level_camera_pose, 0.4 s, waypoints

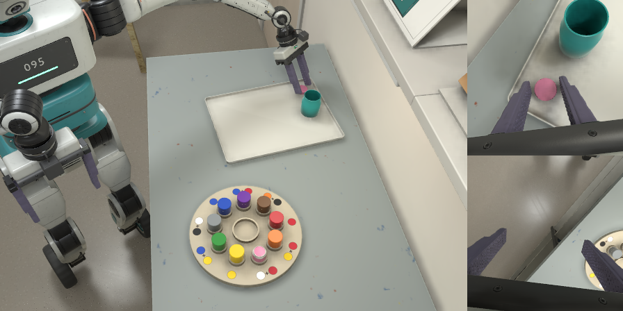R -352 809 539, 0 100 0, 79 0 62, 128. L 251 1094 1207, 36 88 -30, -65 0 -76, 48. Camera 1123, 0 78 63, 100 -1 0
R412702385500600500579500562128 L563774552536588470435500424048

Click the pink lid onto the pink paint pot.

L563775552536588470435500424033
